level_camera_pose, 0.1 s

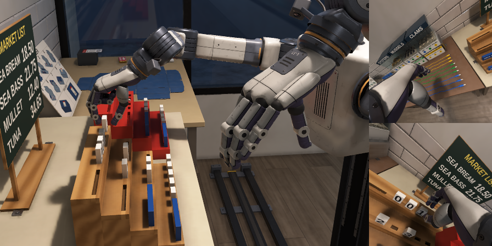R -192 392 955, -19 98 -2, -98 -20 -9, 22, tips 15 28 125, 24 66 126, 6 66 126, -10 40 66, -22 39 59. L 111 255 519, 0 100 0, 95 0 31, 96, tips 15 12 123, 21 -106 124, 4 -106 125, -13 -107 122, -28 -104 102. Camera 620, 0 39 92, 100 1 0
R452598489481598498402480491022t500500500i500500500m500500500r500500500l500500500 L528564380500600500595500531096t500500500i500500500m500500500r500500500l500500500

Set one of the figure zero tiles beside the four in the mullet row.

R450602479479598498403479490022i500501500m500501500
